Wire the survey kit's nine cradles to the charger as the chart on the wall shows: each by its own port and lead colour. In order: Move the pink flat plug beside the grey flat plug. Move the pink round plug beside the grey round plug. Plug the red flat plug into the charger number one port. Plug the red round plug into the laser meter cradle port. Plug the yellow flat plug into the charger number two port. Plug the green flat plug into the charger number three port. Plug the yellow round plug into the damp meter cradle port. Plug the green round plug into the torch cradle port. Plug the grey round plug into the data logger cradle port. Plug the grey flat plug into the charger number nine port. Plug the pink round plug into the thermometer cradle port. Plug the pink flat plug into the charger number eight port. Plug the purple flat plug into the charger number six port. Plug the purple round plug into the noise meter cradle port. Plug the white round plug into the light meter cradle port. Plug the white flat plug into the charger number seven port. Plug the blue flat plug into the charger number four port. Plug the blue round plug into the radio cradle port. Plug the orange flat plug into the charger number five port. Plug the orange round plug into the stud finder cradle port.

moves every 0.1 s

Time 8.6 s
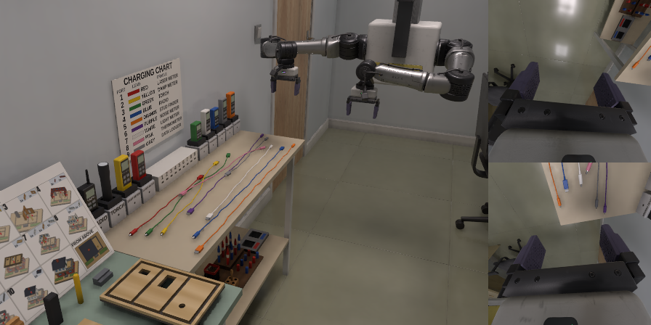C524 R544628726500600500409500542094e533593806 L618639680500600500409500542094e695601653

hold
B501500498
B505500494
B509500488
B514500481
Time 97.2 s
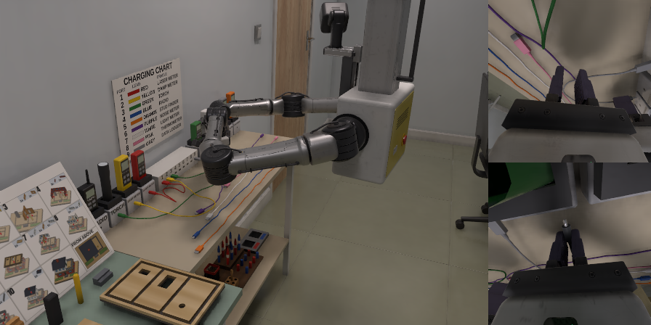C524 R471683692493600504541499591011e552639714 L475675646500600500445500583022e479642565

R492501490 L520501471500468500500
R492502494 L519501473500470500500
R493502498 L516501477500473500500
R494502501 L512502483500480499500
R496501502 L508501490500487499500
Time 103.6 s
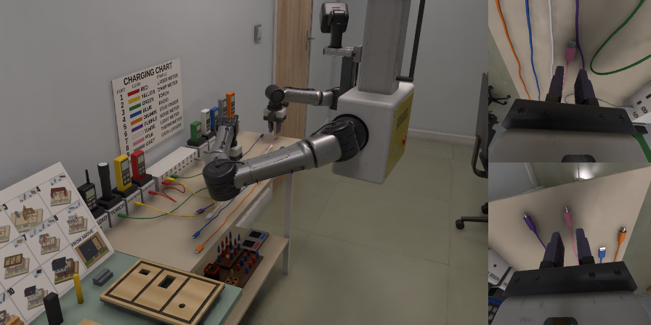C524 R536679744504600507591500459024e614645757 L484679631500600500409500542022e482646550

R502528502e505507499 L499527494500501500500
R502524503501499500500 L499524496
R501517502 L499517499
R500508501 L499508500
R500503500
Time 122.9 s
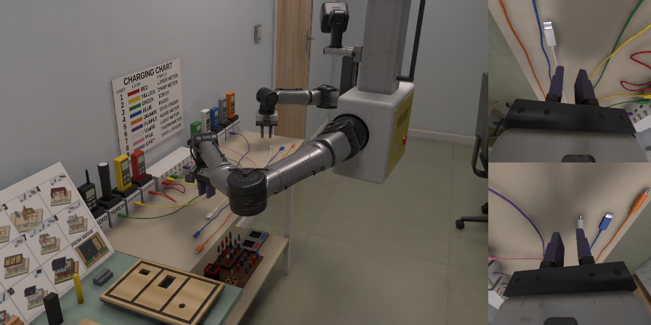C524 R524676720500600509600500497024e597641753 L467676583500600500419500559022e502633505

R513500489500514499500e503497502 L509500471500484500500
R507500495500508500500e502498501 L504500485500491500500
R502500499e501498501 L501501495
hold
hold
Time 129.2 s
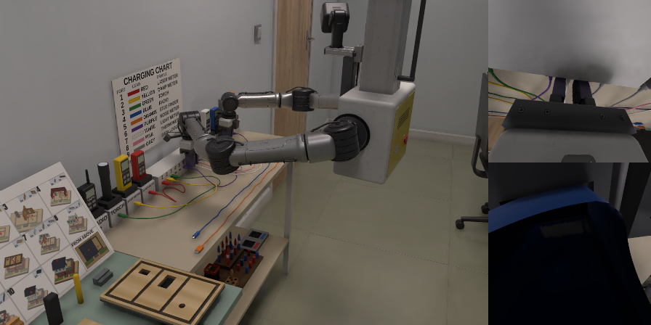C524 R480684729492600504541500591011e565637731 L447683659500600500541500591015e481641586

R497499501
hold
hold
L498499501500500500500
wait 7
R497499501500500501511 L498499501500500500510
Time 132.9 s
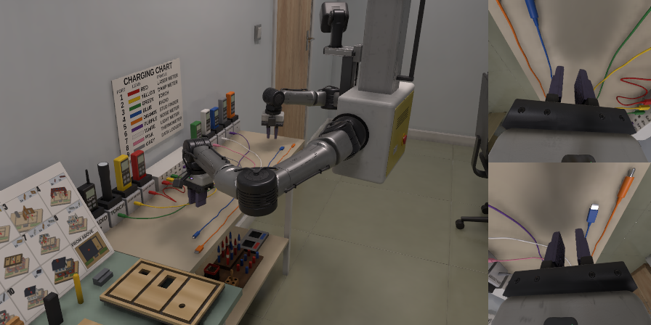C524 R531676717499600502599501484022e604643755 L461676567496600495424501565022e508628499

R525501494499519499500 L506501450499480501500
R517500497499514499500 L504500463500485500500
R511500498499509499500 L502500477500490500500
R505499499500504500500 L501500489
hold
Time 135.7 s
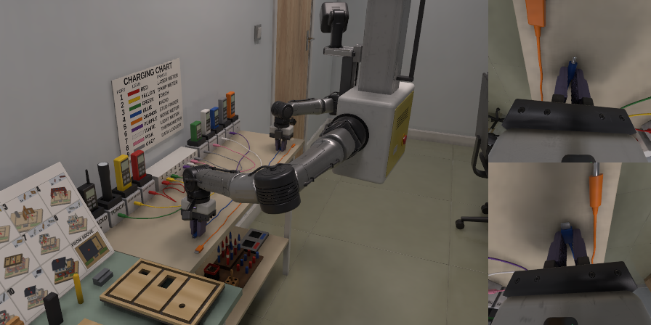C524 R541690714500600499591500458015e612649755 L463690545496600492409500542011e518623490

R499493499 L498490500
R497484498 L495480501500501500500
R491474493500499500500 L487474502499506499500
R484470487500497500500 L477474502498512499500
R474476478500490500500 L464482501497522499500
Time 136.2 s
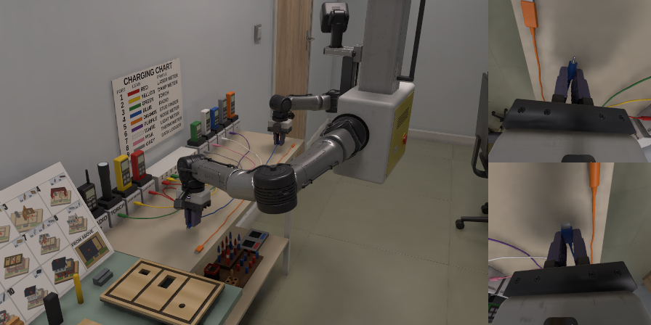C524 R539682712500600499591500459015e606646755 L459681546496600491412501548011e516624492

R466486471500482500500e455493484 L455491500496530499500
R460492466500478500500e451494479 L450497500495534498500
R458494464500478500500e451495475 L450498500495535498500
R458494464500479500500e452495472 L453499499495535499500e475510526
R459494464500480501500e455493470 L455500496495535499500
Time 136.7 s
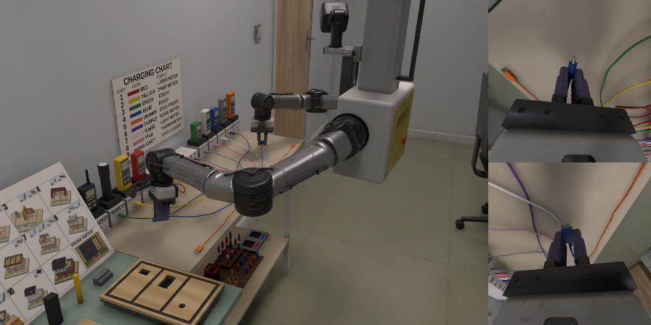C524 R517675694501600500600499495015e580643743 L433677546493599487457509590011e502632504

R459494463500480501500 L456501491495535499500
R458493463500479501500 L458503487495535499500
R458493464500479501500 L461503484495535499500
R459494465500480500500 L464505483495534499500
R462495467500481500500 L466507486495530500500
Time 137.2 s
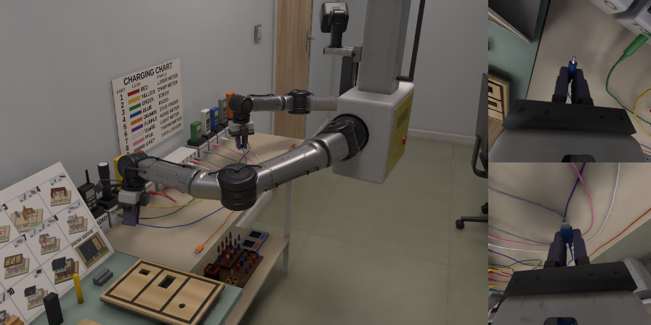C524 R494672675501600500594499533015e558638724 L411678539487598485519517597011e493634517

R466495470499483501500 L468510491496524500500
R475496479499488501500 L474511499497513500500
R484497488500492501500 L480512504
R492499495 L489508504
L496504501500500501500
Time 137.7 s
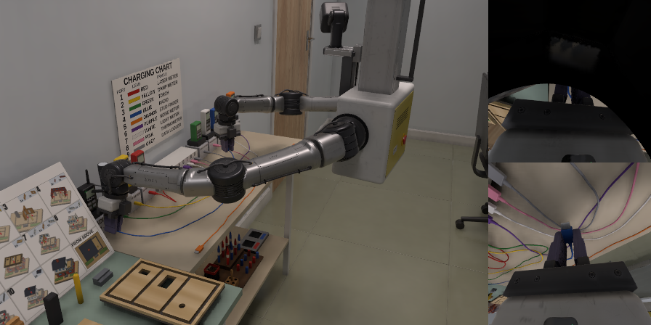C524 R482670665500600500586500551015e549635710 L399683539484598485540521589011e486636530

R500501499500500500500 L500501499
hold
hold
R500500501
L499500500
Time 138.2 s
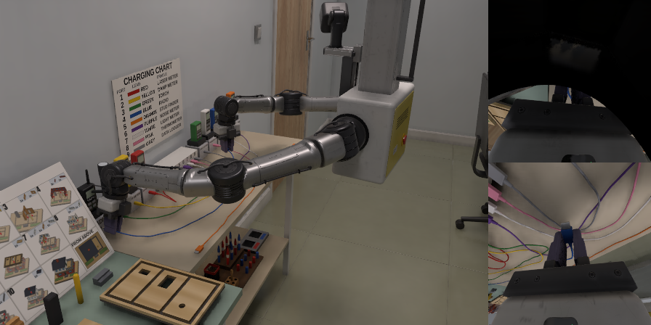C524 R482670665500600500586500551015e549635710 L399683538484597485540521589011e486636530

L497500502
L495500503500501500500
L493499504
L491499504
L489499505501500501500
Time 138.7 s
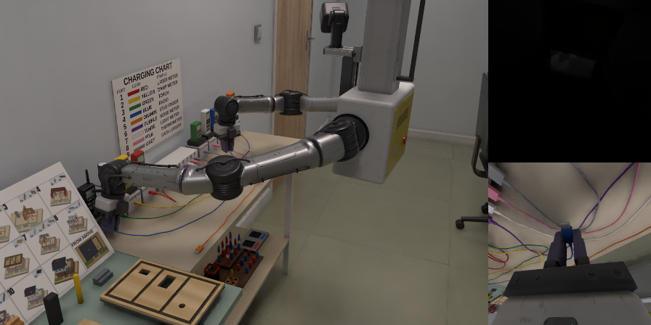C524 R483670665500600500586500551015e549635710 L397683539484598485541521589011e484636535

L488499506
L488498506
L488498506500500502500
hold
hold
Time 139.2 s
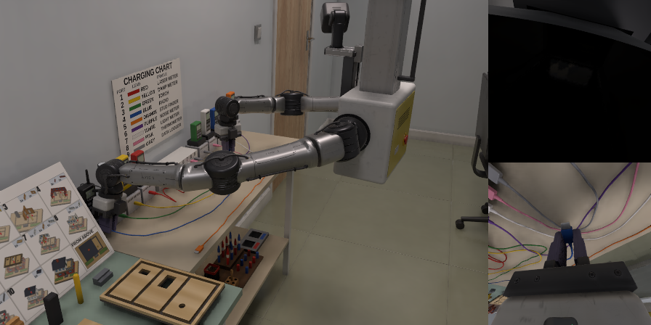C524 R484670665501600500586499551015e549635710 L395684540485598485540520589011e482635541

hold
hold
L494499503
L497499502500501501500
L498499502
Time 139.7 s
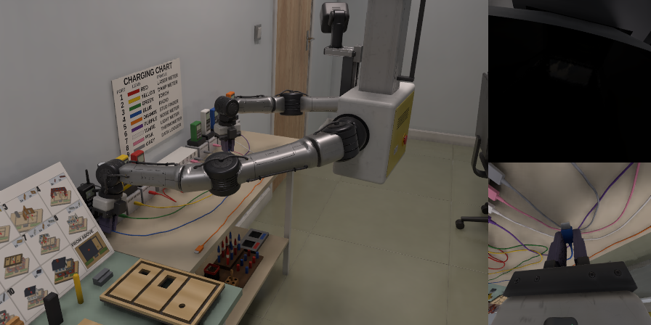C524 R483670665500600500586500551015e549635710 L395683540485598484541521589011e483636539

hold
hold
L499500501500500500500
hold
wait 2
L500500500
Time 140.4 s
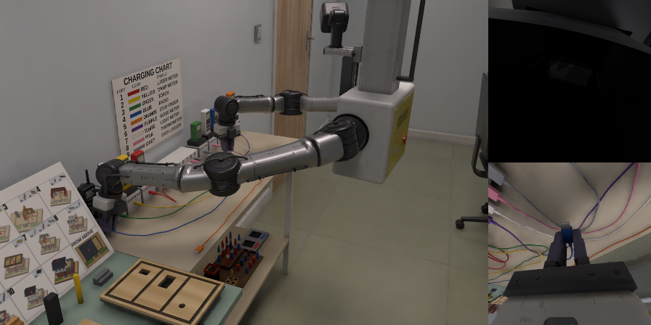C524 R483670665500600500586500551015e549635710 L395683540485598484541521589011e483636539

hold
hold
hold
L500500500500500500513
hold
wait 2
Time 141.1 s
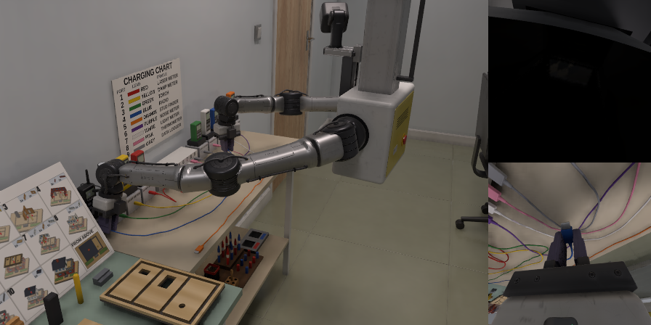C524 R482670665500600500586500551015e549635710 L395683540485598484541521589018e483636538

hold
L501495500
L504487499501500501500
L512481499502497501500
L523480498502491500500
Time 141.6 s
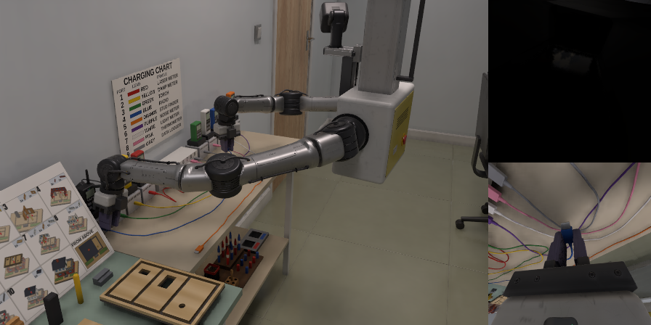C524 R482670665500600500586500551015e549635710 L397679540484598485539520590024e485635533

L534485501503481499500
L542492506505472499500
L546496509506468499500
L547497510506466499500
L548498510506466498500
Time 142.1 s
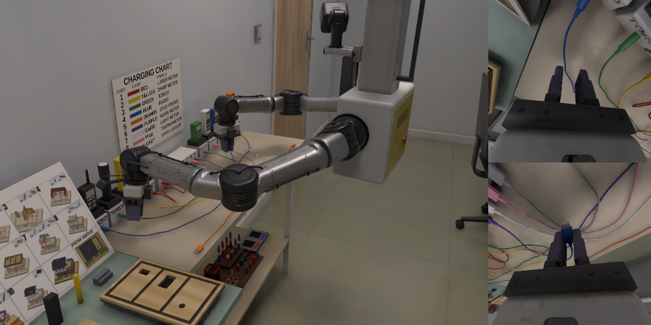C524 R483670665500600500586500551015e549635710 L418674543491599487492512599024e496634513

L548498510506466498500
L548497510506466498500
L547497510507466498500
L546498510507467499500
L543498510506469499500
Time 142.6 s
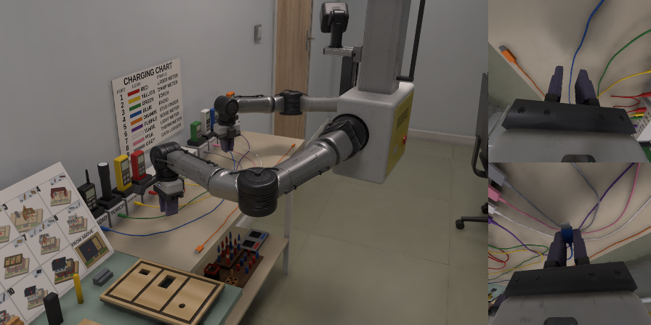C524 R482670665500600500586500551015e549635710 L443672548498600495436503577024e508629499

L535498508505474498500
L525498506504481498500
L513499504502490499500
L505500502501496499500
hold
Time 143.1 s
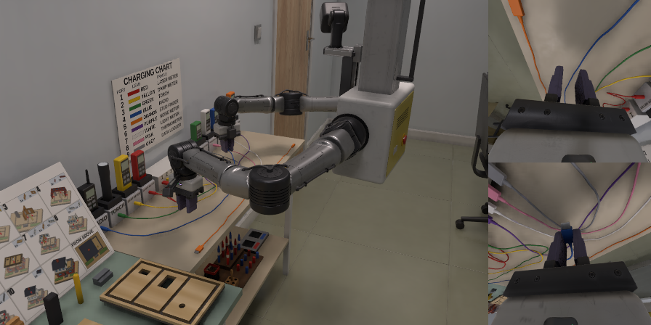C524 R482670665500600500586500551015e549635710 L455671550500600500417500556024e513625494

hold
hold
R501500501 B500500501
R501500503 B500500502
R502500504500501500500 B500500504
R503500506 B500500507
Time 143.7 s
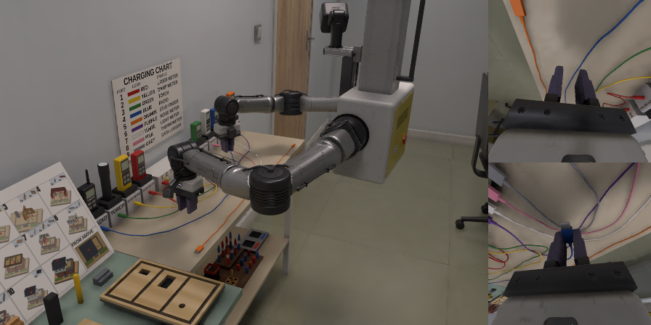C524 R483670665500600500586500551015e549635711 L455671550501600500416501555024e514625493

R503500508500502500500 B500500509
R503500509500502500500 L500500499 B500500510
R504500510500502500500 B500500511
R505500512500503500500 B500500513
R506500513500503500500 B500500515
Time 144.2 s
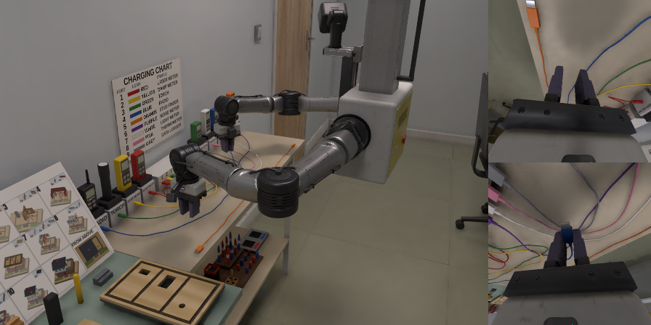C524 R483670665500600500586500551015e548636713 L458671543501600500414501552024e519625489

R506499514500503500500 B500500516
R506499516500504500500 B500500517
R507500516500504500500 B500500519
R508501518500504499500 B500500520
R508500518500504499500 B500500521
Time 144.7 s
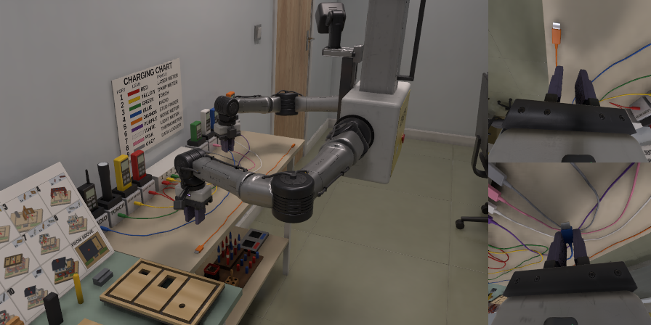C524 R483670665500600500586500551015e545637716 L463671533501600500411501546024e528625484

R508500519500504500500 B500500522
R508500520500504500500 B500500523
R509500521500505500500 B500500523
R509500521500505500500e511500518 B500500523
R509500522500505500500e512497520 B500500524
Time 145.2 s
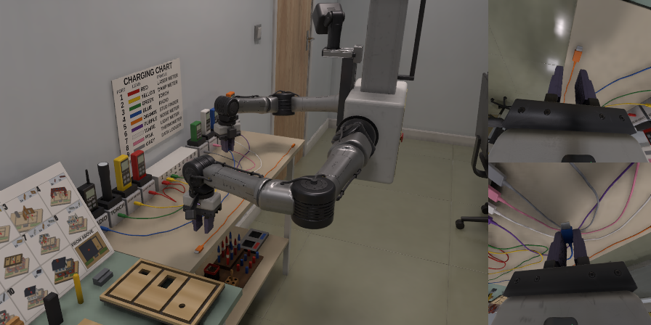C524 R483670665500600500586500551015e542638719 L470671521501600501408501538024e539625477

R509500522500505500500e512499519 B500500525
R509500521500505500500 B500500525
R509500521500505500500 B500500525
R509500522500505500500 B500500525
R509500521500504499500 B500500524
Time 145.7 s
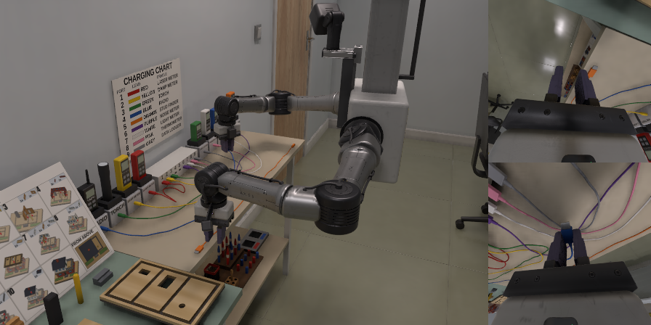C524 R483670665500600500586500551015e538639723 L479671508501600501404501529024e552625471

R509500521500504499500 B500500523
R509500520500505500500 B500500523
R508500520500505500500 B500500523
R508500519500504500500 B500500522
R508500519500504500500 B500500521
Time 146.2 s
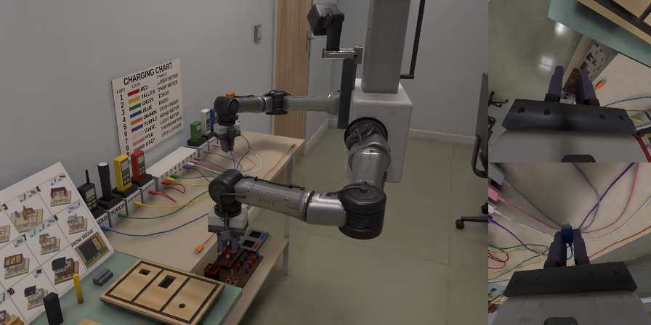C524 R483670665500600500586500552015e535639725 L489671497501600501402501521024e564625466

R507500518500504500500 B500500520
R506500517500504500500 B500500519
R506500515500503500500 B500500517
R506500513500503500500 B500500516
R505500513500503500500 B500500514
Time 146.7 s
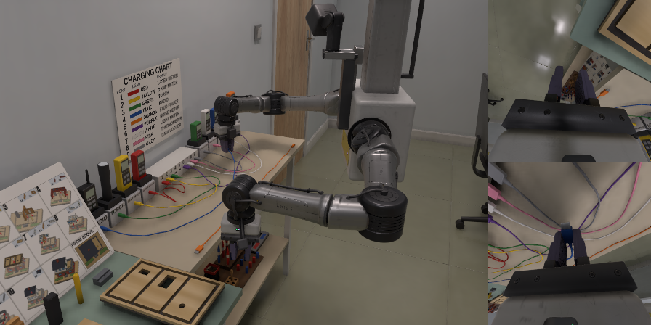C524 R482670665500600500586500552015e533640727 L497671489501600501401501514024e574625464

R505500512500503500500 B500500513
R504500510 B500500511
R503500508500502500500 B500500510
R503500507e503496505 B500500508
R502500505 B500500507
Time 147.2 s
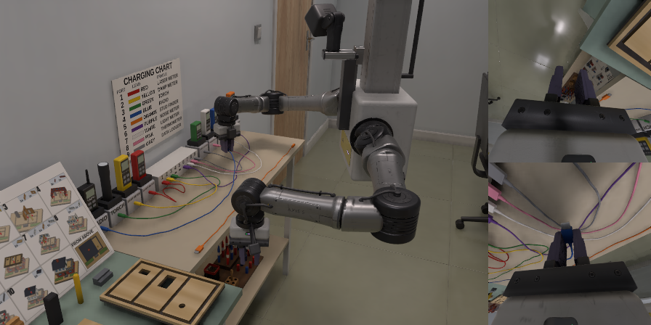C524 R482670664500600500586500552015e531640728 L502671485501600501401501510024e580625462

R501499504500501500500 B500500505
R501500503
hold
R500500500
hold
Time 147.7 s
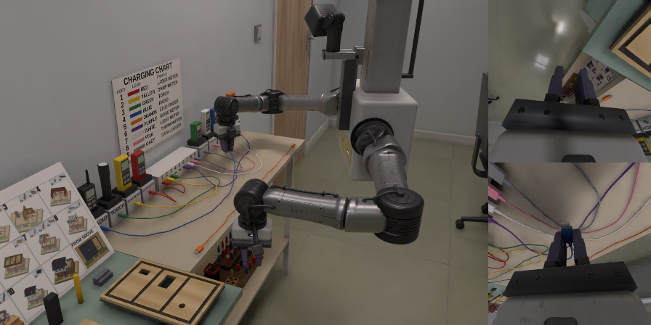C524 R482670665500600500586500552015e531639729 L503671484501600501400501509024e581625462

hold
R493499495500497500500
R485499489500493500500
R473498481500487500500
R463497474500482500500
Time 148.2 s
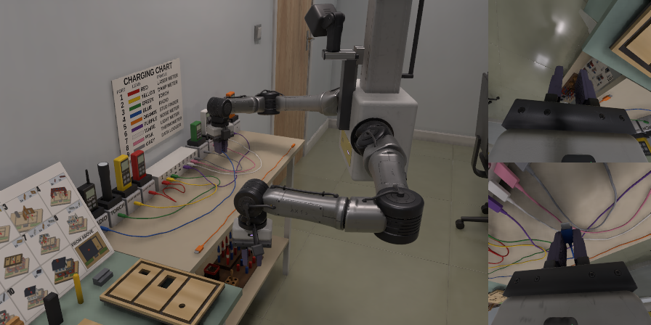C524 R474669659501600500578500563015e526639723 L503671484501600501400501509024e581625462

R456497468500478501500
R454499465500476501500
R456507463500478501500
R460517463500481501500
R465526469501485501500
